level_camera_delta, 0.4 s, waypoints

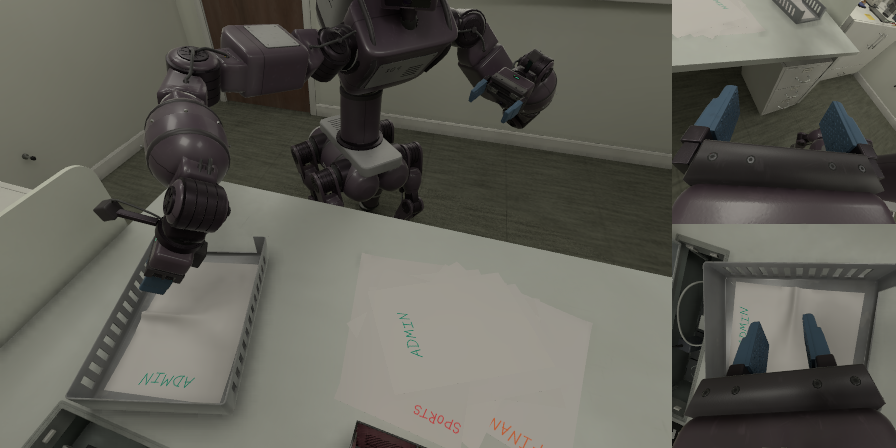R -308 461 335, -61 79 -10, -17 0 99, 42. L 391 422 831, -77 30 -57, -63 -18 76, 94. Camera 1373, -1 72 69, 100 2 0

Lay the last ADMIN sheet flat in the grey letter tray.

R660512486500446500500 L500500500
